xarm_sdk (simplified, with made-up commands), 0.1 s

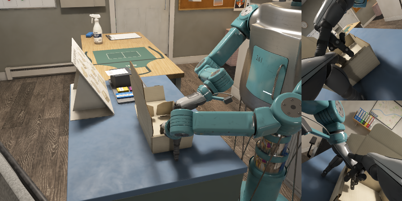R 511 84 936, 31 16 -94, 95 -10 30, 0, tips 56 86 89, 23 41 122, 6 43 74. L 549 99 875, -3 -15 -99, -2 99 -15, 96, tips 15 12 123, 21 -104 125, 4 -106 125. Base. Camera 808 801 1430, -23 -86 -45, -97 26 0
right.set_servo_cartesian([511.0, 84.4, 936.0, 162.3, -10.7, 87.2])
right.set_gripper_position(0)
right.move_thumb(56.1, 86.3, 88.9)
right.move_index(22.5, 40.6, 122.0)
right.move_middle(6.2, 43.1, 74.1)
left.set_servo_cartesian([549.0, 99.0, 874.7, -171.2, -1.6, -179.0])
left.set_gripper_position(850)
left.move_thumb(14.9, 11.6, 123.1)
left.move_index(20.9, -104.0, 124.8)
left.move_middle(4.3, -106.2, 125.2)
base.move(0.0, 0.0, 0.0)

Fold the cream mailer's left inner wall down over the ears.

right.set_servo_cartesian([510.1, 82.6, 917.6, 164.9, -8.2, 86.4])
right.move_thumb(21.9, 37.1, 72.1)
right.move_index(19.5, 34.5, 119.0)
right.move_middle(6.2, 43.2, 74.0)
left.set_servo_cartesian([550.7, 96.8, 882.3, -172.1, -0.2, -178.8])
left.move_thumb(14.9, 12.1, 123.5)
left.move_index(21.0, -105.4, 124.4)
left.move_middle(4.4, -105.6, 125.1)
